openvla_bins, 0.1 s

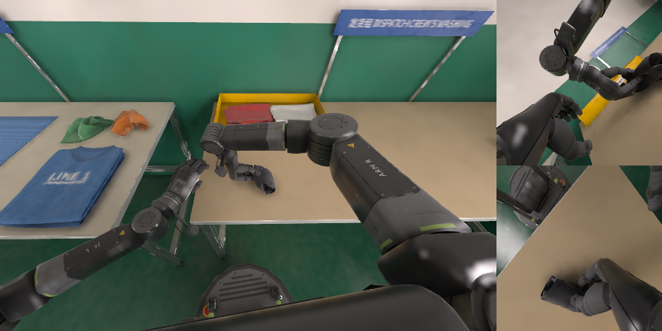R 25 38 625, 88 22 43, -47 59 66, 4, tips 14 33 125, 21 52 126, 3 52 126, -13 48 122, -28 49 110. L -164 33 595, 18 -17 97, -37 90 23, 50, tips 15 -14 124, 21 -79 125, 4 -79 125, -13 -80 122, -27 -82 110. Base. Head -8 48. Camera 559, 1 -63 -78

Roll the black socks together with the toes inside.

127 128 128 128 128 128 1 128 128 128 128 128 128 128 128 128 128 128 128 128 128 128 128 128 128 128 128 128 133 128 128 128 128 128 128 128 128 128 128 128 128 128 128 128 128 128 128 128 128
